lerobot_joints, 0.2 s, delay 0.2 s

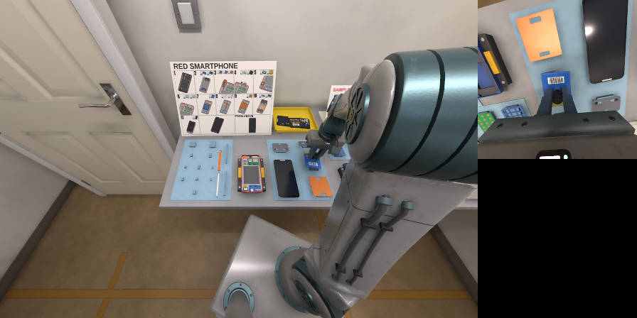R joints -57 15 -52 120 15 51 -22, 447 77 47, 0 0 -100, -31 95 0, 19. Torso joints 405. Base. Head 26 55. Camera -11 182 553, 52 25 -82, 44 -90 0
{"j1.pos": -57.3, "j2.pos": 15.4, "j3.pos": -52.2, "j4.pos": 120.4, "j5.pos": 15.5, "j6.pos": 51.1, "j7.pos": -22.2, "grip.pos": 17, "t1.pos": 405.0, "forward.pos": 0.0, "left.pos": 0.0, "turn_left.pos": 0.0, "pan.pos": 25.9, "tilt.pos": 54.9}

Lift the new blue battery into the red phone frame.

{"j1.pos": -71.0, "j2.pos": 5.8, "j3.pos": -51.1, "j4.pos": 124.3, "j5.pos": 5.5, "j6.pos": 52.0, "j7.pos": -4.1, "grip.pos": 0, "t1.pos": 405.1, "forward.pos": -0.2, "left.pos": 0.1, "turn_left.pos": 0.0, "pan.pos": 25.8, "tilt.pos": 54.9}
